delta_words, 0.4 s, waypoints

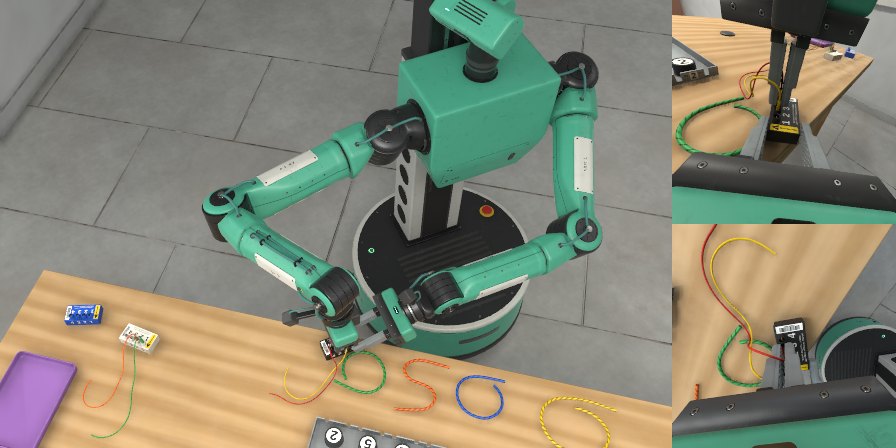R -39 1359 713, 0 100 1, -38 -1 93, 4. L -5 1382 739, -89 30 -34, -35 -1 94, 39. Camera 1402, -3 80 60, 100 3 0

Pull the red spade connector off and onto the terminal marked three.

R up 2 tipaway 0 open 46 L down 4 tipaway 0 close 10
